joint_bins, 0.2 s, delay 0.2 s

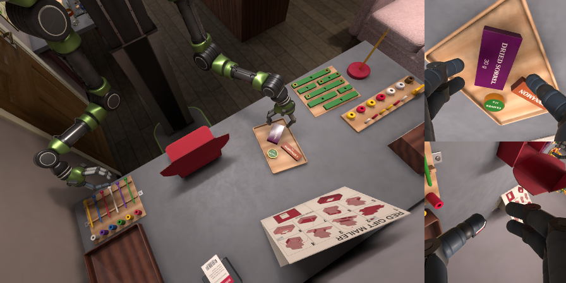R joints 56 -2 106 35 -90 -135, 419 -404 972, 47 75 -46, -36 64 68, 24, tips 0 -21 145, 12 20 146, -12 20 147. L joints 24 8 88 -4 -56 -159, 557 418 868, 11 -13 -99, 76 65 0, 70, tips 0 44 145, 12 -43 146, -12 -43 147. Torso joints 709. Base. Camera 887 -32 1813, -41 11 -91, 50 86 -11

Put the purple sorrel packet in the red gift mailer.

128 128 128 128 128 128 49 128 128 128 128 128 128 128 128 128 128 130 115 127 139 130 142 128 128 128 128 128 128 128 128 128 128 128 128 128
